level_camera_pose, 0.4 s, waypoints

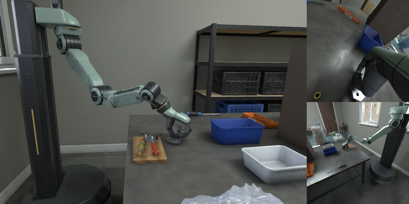R 127 351 805, 7 100 1, 100 -7 2, 0, tips 22 46 128, 25 64 131, 8 53 78, -13 50 70. Base. Camera 361, 0 22 98, 100 -1 0
R532588451507600501600493502000t500500500i500500500m500500500r500500500 B500500500

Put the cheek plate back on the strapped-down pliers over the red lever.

R520579450508600500600492500000t502511494i502489494m500501498r500501497
